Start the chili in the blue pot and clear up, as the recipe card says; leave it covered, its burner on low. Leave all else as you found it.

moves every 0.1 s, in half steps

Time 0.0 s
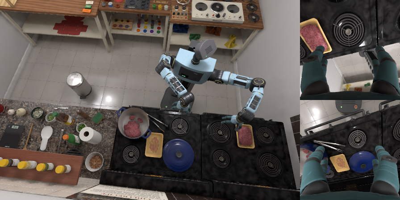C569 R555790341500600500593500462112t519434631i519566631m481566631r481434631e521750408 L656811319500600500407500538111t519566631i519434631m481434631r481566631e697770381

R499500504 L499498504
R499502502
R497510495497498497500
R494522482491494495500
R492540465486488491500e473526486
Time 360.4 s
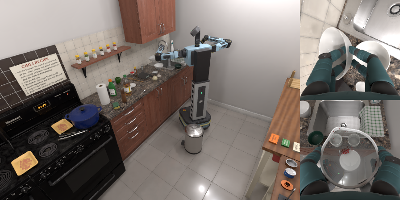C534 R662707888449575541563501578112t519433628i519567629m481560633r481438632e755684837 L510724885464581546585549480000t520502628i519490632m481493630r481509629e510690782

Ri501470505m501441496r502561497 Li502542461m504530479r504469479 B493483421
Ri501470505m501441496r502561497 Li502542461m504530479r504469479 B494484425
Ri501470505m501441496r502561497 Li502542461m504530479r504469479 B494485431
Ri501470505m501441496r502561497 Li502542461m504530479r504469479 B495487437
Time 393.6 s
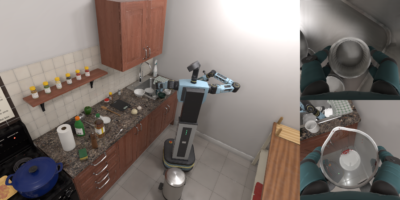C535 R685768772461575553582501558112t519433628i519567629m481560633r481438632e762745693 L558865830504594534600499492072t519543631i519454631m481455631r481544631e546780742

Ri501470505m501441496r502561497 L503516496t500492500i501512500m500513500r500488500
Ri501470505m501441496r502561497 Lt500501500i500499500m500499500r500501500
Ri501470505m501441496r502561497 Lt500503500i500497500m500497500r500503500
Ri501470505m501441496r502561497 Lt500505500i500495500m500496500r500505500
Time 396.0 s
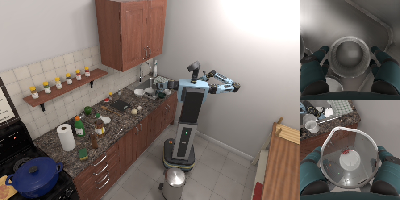C535 R685768772461575553582501558112t519433628i519567629m481560633r481438632e762745693 L558867830503594534600499492095t519556631i519444631m481444631r481556631e547781743

Ri501470505m501441496r502561497
Ri501470505m501441496r502561497
Ri501470505m501441496r502561497 L498482498
Ri501470505m501441496r502561497 L498462498
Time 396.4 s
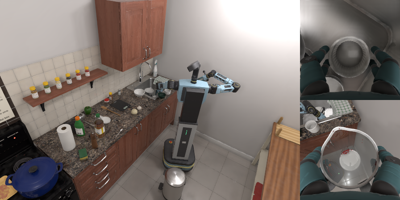C535 R685768772461575553582501558112t519433628i519567629m481560633r481438632e762745693 L558865830503594534600500492095t519556631i519444631m481444631r481556631e547780743

Ri501470505m501441496r502561497 L498426498
Ri501470505m501441496r502561497 L500392498498500500500
Ri501470505m501441496r502561497 L500364498
Ri501470505m501441496r502561497 L500352498
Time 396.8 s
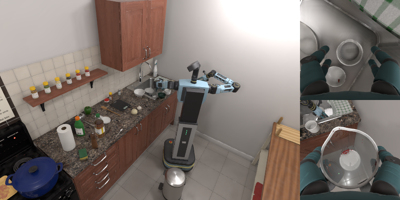C535 R685768772461575553582501558112t519433628i519567629m481560633r481438632e762745693 L558847830503594534600500492095t519556631i519444631m481444631r481556631e538774741

Ri501470505m501441496r502561497 L501348496500498500500
Ri501470505m501441496r502561497 L504350493t500504500i500496500m500497500r500503500
Ri501470505m501441496r502561497 L508366479500488500500m500496500r500504500
Ri501470505m501441496r502561497 L520386463498478500500i500496500
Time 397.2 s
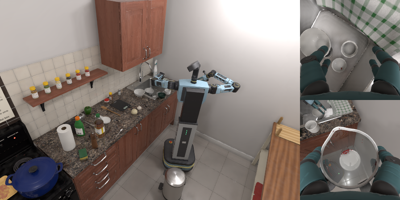C535 R685768772461575553582501558112t519433628i519567629m481560633r481438632e762745693 L559823828502594535600500496102t519559631i519441631m481441631r481559631e531764738

Ri501470505m501441496r502561497 L532414439498462500500
Ri501470505m501441496r502561497 L545438419498448500500t500501500
Ri501470505m501441496r502561497 L552456404498436500500
Ri501470505m501441496r502561497 L555468395498432500500
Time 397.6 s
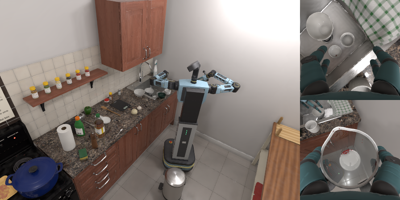C535 R685768772461575553582501558112t519433628i519567629m481560633r481438632e762745693 L566812815491594533597500526104t519560631i519440631m481440631r481560631e526760735

Ri501470505m501441496r502561497 L558472391498430500500
Ri501470505m501441496r502561497 L558474391498428500500
Ri501470505m501441496r502561497 L560472392498428500500
Ri501470505m501441496r502561497 L558472393498428500500
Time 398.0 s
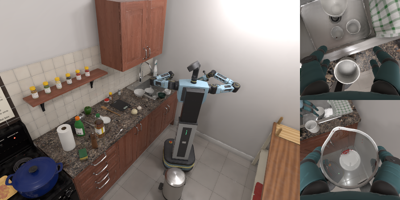C535 R685768772461575553582501558112t519433628i519567629m481560633r481438632e762745693 L576808796479594527578499563104t519560631i519440631m481440631r481560631e526761735

Ri501470505m501441496r502561497 L551476406498438500500
Ri501470505m501441496r502561497 L539482424498450500500e522500523
Ri501470505m501441496r502561497 L526490452498470502500e515498517
Ri501470505m501441496r502561497 L511494476498484502500e510494512
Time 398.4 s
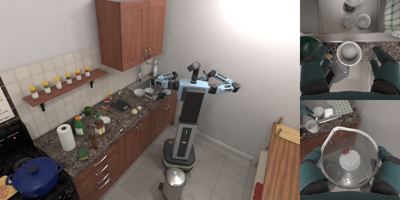C535 R685768772461575553582501558112t519433628i519567629m481560633r481438632e762745693 L582805785472594520558499582104t519560631i519440631m481440631r481560631e529761738

Ri501470505m501441496r502561497 L504498491
Ri501470505m501441496r502561497
Ri501470505m501441496r502561497
Ri501470505m501441496r502561497
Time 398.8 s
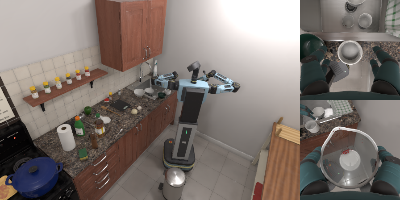C535 R685768772461575553582501558112t519433628i519567629m481560633r481438632e762745693 L582805784472594519557500582104t519560631i519440631m481440631r481560631e530761739

Ri501470505m501441496r502561497
Ri501470505m501441496r502561497
Ri501470505m501441496r502561497 L500514498
Ri501470505m501441496r502561497 L500532498
